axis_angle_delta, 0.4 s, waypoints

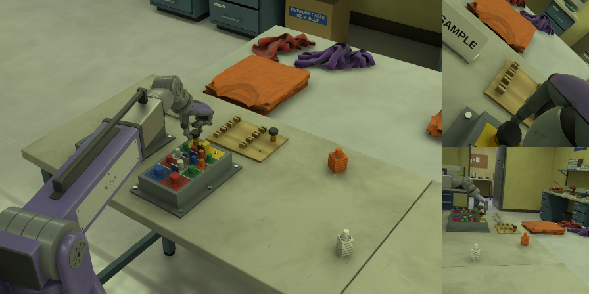R 605 426 102, 0 0 -100, 93 37 0, 11, tips 16 26 122, 15 70 123, 6 35 80, -8 30 75, -17 31 65. Base. Camera -58 -935 1115, 39 72 -58, 87 -50 -3

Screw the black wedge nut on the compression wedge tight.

position: 0.0 0.0 0.0; gripper: 0.7; thumb: -1.9 0.5 0.0; index: 1.8 -0.5 0.0; middle: 0.0 0.0 0.0; ring: 0.0 0.0 0.0; little: 0.0 0.0 0.0
